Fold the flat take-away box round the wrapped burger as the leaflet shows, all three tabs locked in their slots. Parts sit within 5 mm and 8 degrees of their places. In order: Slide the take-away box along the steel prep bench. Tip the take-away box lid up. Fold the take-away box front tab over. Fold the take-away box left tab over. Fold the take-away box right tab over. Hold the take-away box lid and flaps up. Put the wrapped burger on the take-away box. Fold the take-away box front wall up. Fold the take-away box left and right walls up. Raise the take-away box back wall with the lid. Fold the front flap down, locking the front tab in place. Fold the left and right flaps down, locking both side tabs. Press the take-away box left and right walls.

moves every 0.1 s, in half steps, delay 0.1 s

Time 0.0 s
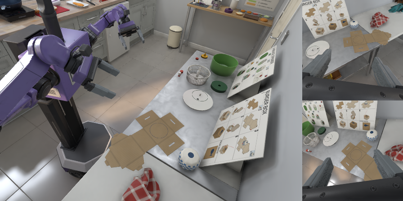C544 R475594365580559509500516401094e378609316 L485608468545548424411523462094e427617579

hold
R500496500 L500496500
R500486500e500486500 L500486500e500486500
R500470500e500470500 L500470500e500470500
R500452500e500454500 L500452500e500454500
R498440501e503444501 L500440500e502444499
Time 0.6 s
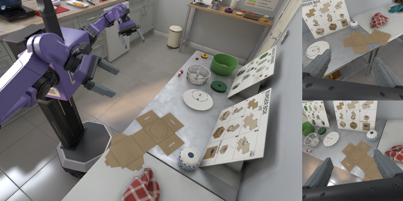C544 R476590365580559509500516401094e378605316 L485605468545548424411523462094e427613578

R498438501e503442501 L500438500e502442499
R500440500e501442502 L500440500e502444499
R502448499e500448500 L500448500e500450500
R500452500e500452500 L500452500e500452500
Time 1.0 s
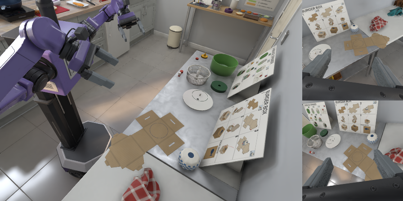C544 R475580365580559509500516401094e379595316 L485594468545548424411523462094e427603578

R500454500e500454500 L500454500e498452501
R500450500e500450500 L500450500e498450501
R500448500e500448500 L500450500e500450500
R500448500e500450500 L498448501e500450500
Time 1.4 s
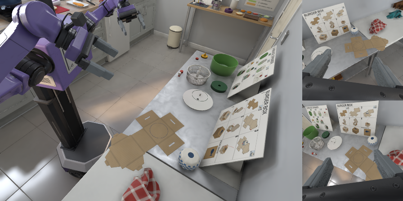C544 R476571365580559509500516401094e379586316 L485586468545548424411523462094e427594578

R500452500e500452500 L498452501e500452500
R500458500e497456499 L500456500e498454501
R500468500e495464498 L500468500e496462502
hold
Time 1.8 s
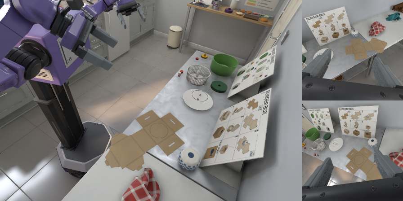C544 R476563365580559509500516401094e379578316 L485578468545548424411523462094e427586578

hold
hold
hold
hold
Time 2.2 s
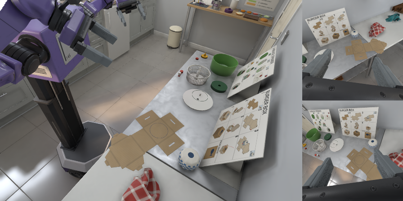C544 R476562365580559509500516401094e378577316 L485577469545548424411523462094e427585579

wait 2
R499502507505500502500
R501510521518500505500
R503522543535500512500
R502532565556500520500
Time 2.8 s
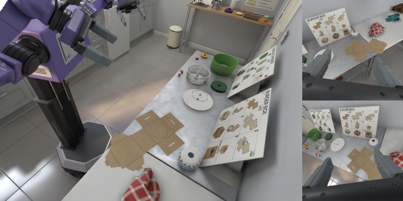C544 R476563367580559513500522402094e379577316 L485576468545548424411523462094e427585579

R502540588575502528500
R497540606595506541500
R493536621613512555500
R490524627628518570500e519506498
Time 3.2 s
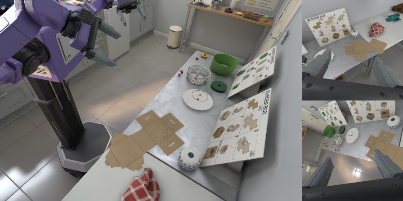C544 R476570383569561540490562422094e380577316 L485576468545548424411523462094e427585579

R491512626641526588500e521510497
R497496614652532605500e522516496
R510482595659538624500
R530474568664544639500
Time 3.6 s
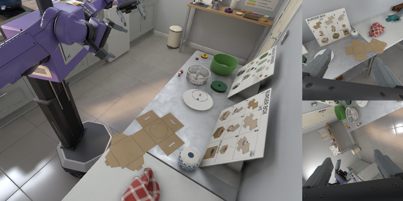C544 R475571404550542576441580495094e385578316 L485576469545548424411523462094e427585579

R556480538666548653500
R580498506664552663500e523520498
R602532476663554670500
R611572449661558671500
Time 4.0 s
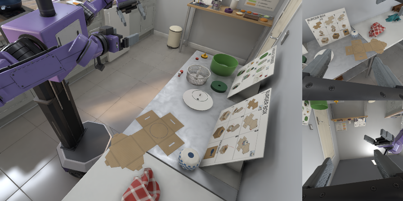C544 R485569411554504584419475553094e389580315 L485577469545548424411523462094e427585579

R607614431656562669500
R590656424649568664500
R565688423638572656500
R532710427625576646500
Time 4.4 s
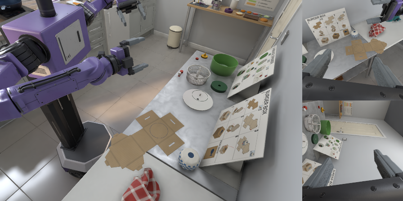C544 R502589400580505559507400499094e392585315 L485576468545548424411523462094e427585579

R500714436610578634500
R471708449593578622500
R451688461576572608500
R439660474559564591500
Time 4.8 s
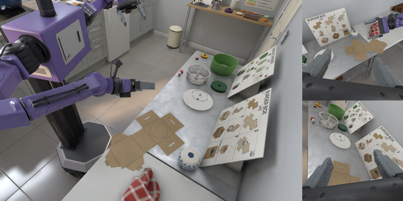C544 R503625389584542535553453429094e394589315 L485576468545548424411523462094e427585579

R438628481542554573500
R446594488528542555500
R461560492517528536500
R479532497509514520500
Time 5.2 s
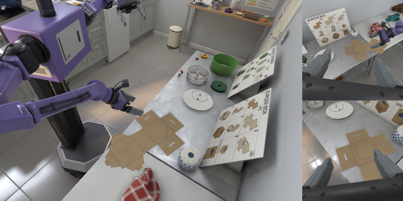C544 R493647386570567525538495407094e395590316 L485576468545548424411523462094e427585579

hold
hold
hold
L516518492501498502500
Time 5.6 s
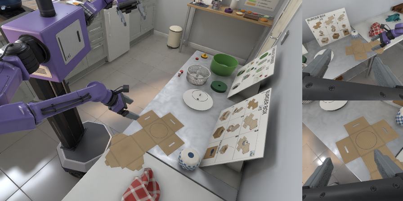C544 R491649386566571524534500406094e396590316 L485576469545548424411523462094e427585579

L535540485501496506500
L559568474502492508500
L576584468501488511500
L585598464502486513500
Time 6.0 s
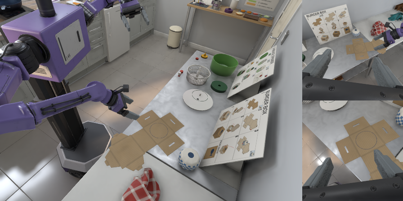C544 R491649386567571524534500406094e396590316 L494586465546550426411520458094e431581577

L587602463502486513500
L582608463502484513500
L572612466502484513500e571478458
L551622471502484514500
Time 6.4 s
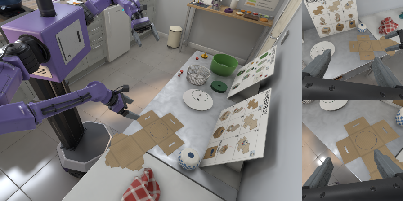C544 R491649386567571524534500406094e396590316 L508604458548555431414513451094e443575570

L525630477502484514500
L491634486502484514500
L466634494500484513500
L448628498500484513500
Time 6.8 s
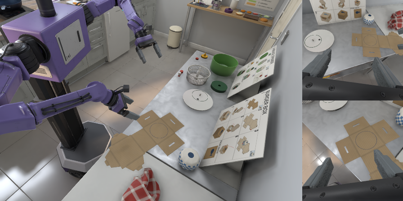C544 R491649386566571524534500406094e396590316 L510627455549560436418506443094e451577566

L443622501502486513500
L447602501501488511500
L458582500502490508500
L473550499
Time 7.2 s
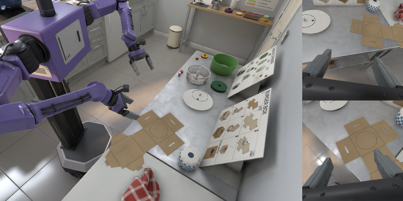C544 R491649386567571524534500406094e396590316 L500646455549564440422501437094e453584565

hold
hold
L498500501
hold
B501500501
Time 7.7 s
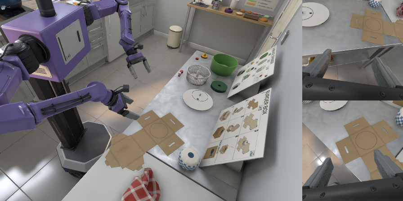C544 R491649386567571524534500406094e396590316 L499649455549564441423500436094e454586565

B508500509
B521500524
L505502502 B537501542
R512506503e501508502 B549502556
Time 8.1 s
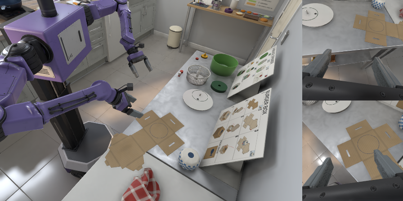C544 R501648391566570528540500408094e411590316 L505648461553564445427501431094e455586568

L512506504499500503500 B557503565
L506504504 B561504568
B559504566
B553503558
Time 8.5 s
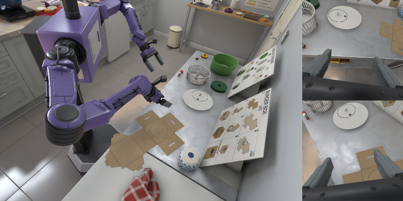C544 R536650414558571540557500418094e461591322 L526649483562564455442500419094e454586578

B542502545
B528501530
R494496497 L496496497 B512501513
R489494493 L493494495 B503500497
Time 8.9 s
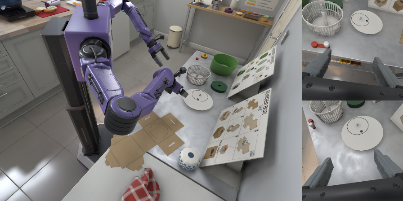C544 R552650428554571545564500423094e486591329 L536650496566565461450499414094e455586583

R489494493 L491494493 B500500484
B501500472
B501500461
R506504499 B502500451
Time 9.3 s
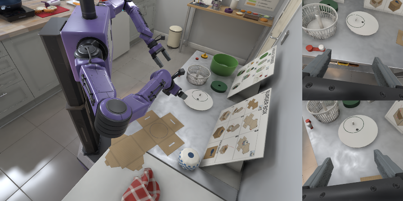C544 R549649418557571541559500419094e477591325 L538649487563564457444500417094e465586580

R502500498 L502500498 B503500443
L497498496 B503500435
R497498497 B503500428
R498500499500502500500 B503500422
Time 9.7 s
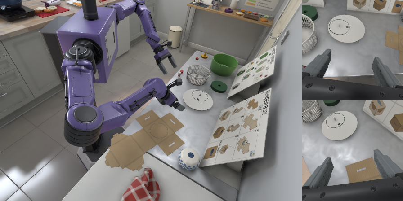C544 R542649396564571530543500410094e454591317 L544649466555564446430500429094e489586570

R499500498 L502500499 B504500419
B504500417
L500498500500502500500 B504500416
B504500417
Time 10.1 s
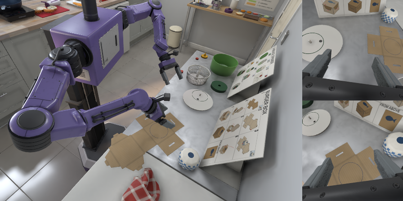C544 R528649369569571514520500402094e423591314 L546649437540564435415500448094e517586552

B504500421
B504500426
B503500432
R501500501 B503500439
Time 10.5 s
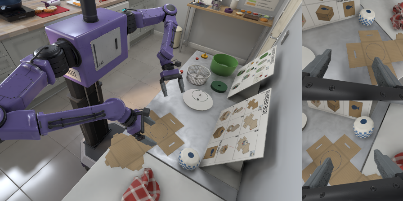C544 R509649348571571499498500400094e395591317 L541649411525564428405500468094e538585529

B502500449
B502500459
L500500503500498500500 B502500469
R502500504 B501500480
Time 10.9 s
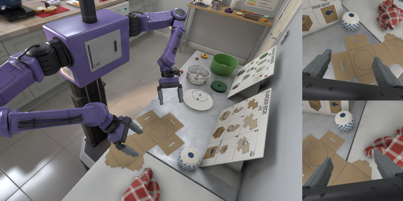C544 R496649338570571490486500401094e379591322 L536649396516564425402500480094e548585514

R503500502
R503500502500498500500 L500500503
hold
hold
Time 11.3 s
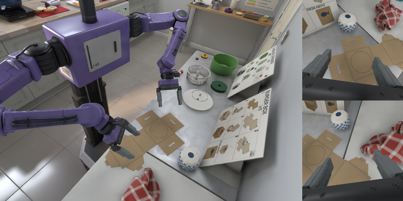C544 R495649338570571489485500401094e378591322 L536649395515564425402500480094e548586513

R500500500
hold
L500500500
hold
hold
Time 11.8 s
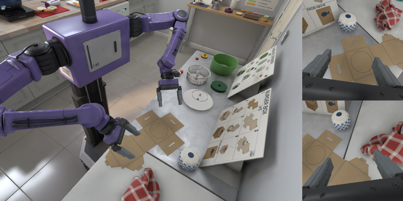C544 R495649338570571489485500401094e378591322 L536649395515564425402500480094e548586513

E509503
E532513
E560524
E580532
E578531
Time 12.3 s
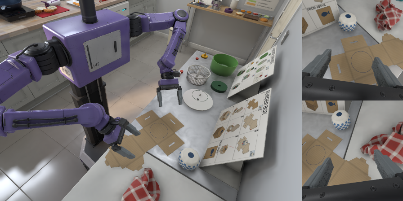C544 R495649338570571489485500401094e378591322 L536649395515564425402500480094e548586513

E554522
hold
hold
hold
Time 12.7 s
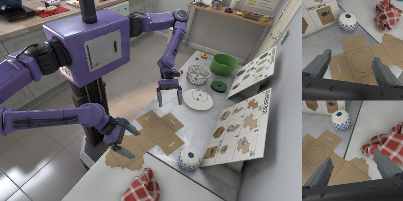C544 R495649338570571489485500401094e378591322 L536649395515564425402500480094e548586513

hold
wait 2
R490510504504506510489 L484510486502512499500
R480520510508514521468 L466524469504524500496
R466536517515524535500 L443542448509542499500
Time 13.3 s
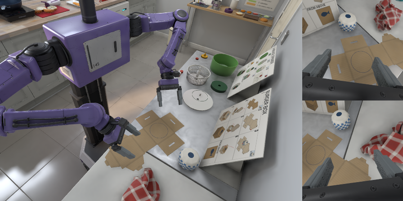C544 R494650338568573489483501401069e379591322 L534650394513565425401500484094e549585510

R457546522521530544479 L429556434511554498500
R450552525523534552500 L419562426511562498497
R446552527524534553480 L414564424511566498495
R447548529523534552500 L416562428511562498500
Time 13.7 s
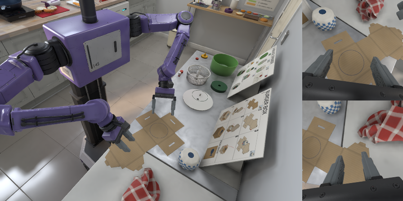C544 R487658342545589489465506406027e387590319 L522660383490569429401501516085e553580488

R448548531523534552480 L423562431511558498500
R450552529522534550500 L432564434508546497500
R453558530521532548500 L443568437506536498500
R466562529516524537500 L454566446504522500500
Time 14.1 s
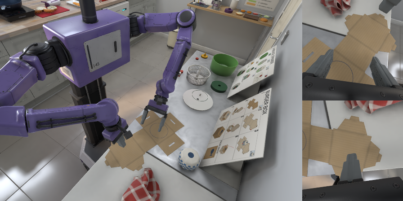C544 R478667347515599496445505417000e397590318 L509671371468573440412501547085e544569455

R486560523510514522500 L467558459
R498550515 L479544475
R504532510 L491532489
R502516506 L498518497
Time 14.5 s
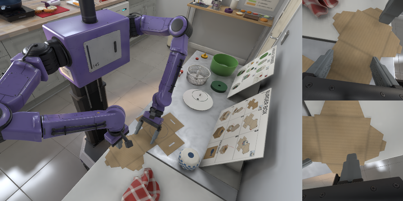C544 R475677351501600501438502422000e403593318 L503681364464574444415499553085e539575445

hold
hold
R501500497
hold
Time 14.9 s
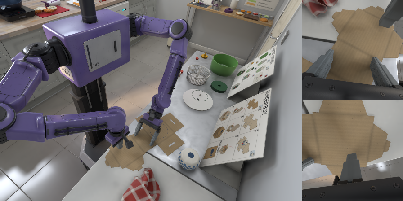C544 R475678351501600501438502422000e404593318 L503682364464574443415500553085e540576445

L501506502
hold
L502506503502498499500
L507506507502494499500
L516506514502490499500
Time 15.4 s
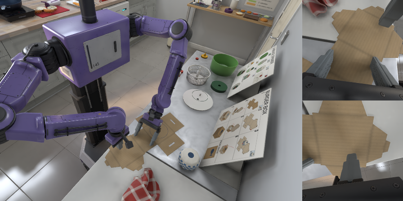C544 R475678351501600501438502422000e404593318 L503682364465574443415500553085e540576446

L528508522500484500500
L541506531500478500500
L551508539502472499500
L557506542502470499500
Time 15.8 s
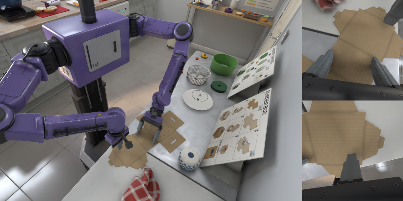C544 R475678351501600501438502422000e403593318 L508682368471574439410500543085e549585459

L556506540502470499500
L548506534502474499500
L536506527502480499500
L525506517502488499500
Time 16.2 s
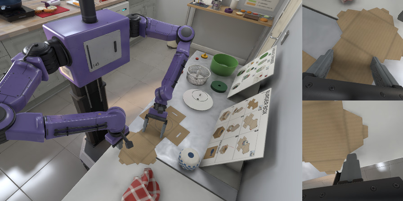C544 R475678351501600501438502422000e404593318 L516682373480574435404500529085e553594473

L513506509
L506506501502500499500
hold
hold
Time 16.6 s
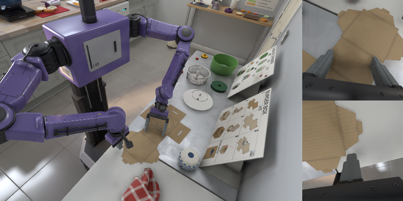C544 R475678351501600501438502422000e404593318 L517682374481574435404500527085e553594474

L503506501
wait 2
R496518505500504500500
R491534513500508500500
R491542513
R498534508
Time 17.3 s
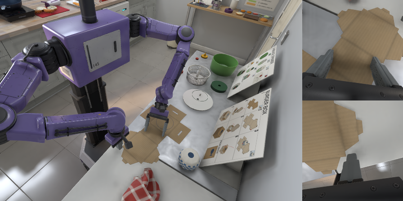C544 R475681352501600501436502423000e404595318 L517682374482574435404500527085e553594474

R504520507
R507508507e508512502
R508504509
R508502509
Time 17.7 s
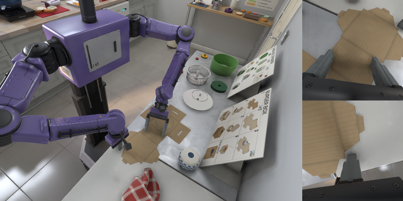C544 R475684353501600501435501424000e406597318 L517682374482574435404500527085e553594474

R508500509
R506496506
R505488504
R504480502
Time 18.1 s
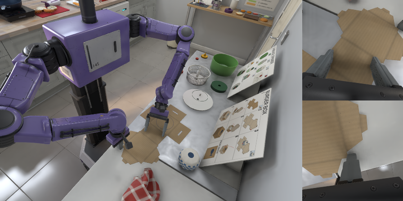C544 R475684354501600501435501424000e406597318 L517682374481574435404500528085e553593474

R505468504
R509458506
R512446511
R517436515
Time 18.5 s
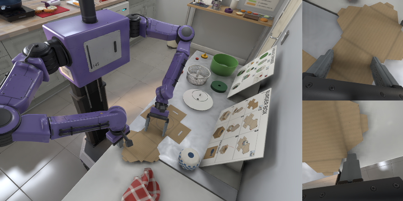C544 R476679355501600501435501424000e406594318 L517682374481574435404500528085e553593474

R522430524
R529428531
R535434540
R540442544
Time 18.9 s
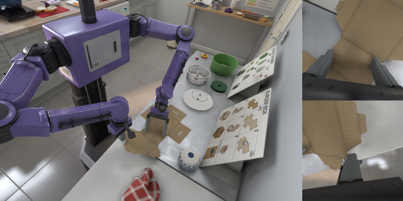C544 R479667359501600501435501424000e410589318 L517682374482574435404500528085e553593474

R538454542
R533466533502500499510
R516474506503500498507
R501480471505500497509
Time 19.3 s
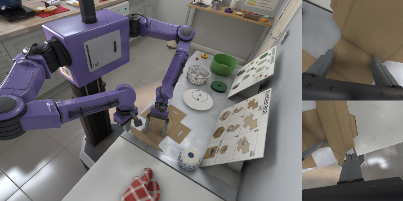C544 R485658365501600501435501424010e416586319 L517682374481574435404500528085e553594474

R492496427509500492500
R493522396512500490521
R496550382516500485500
R497572388518500484500
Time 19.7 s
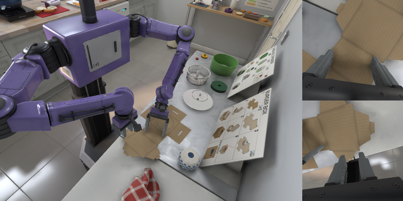C544 R484659353505600507435509424029e403588318 L517682374481574435404500528085e553593474

R496588412520500483500
R496592438518500484500
R496568467513500487500
hold
